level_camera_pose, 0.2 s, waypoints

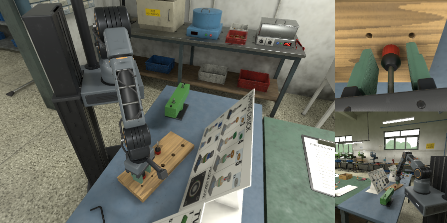R -84 600 392, 0 100 0, -50 0 -87, 39. Base. Camera 645, 1 63 78, 100 -1 0
R479650348500600500450500413039 B500500500

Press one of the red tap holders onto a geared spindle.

R479650348500600500450500413002
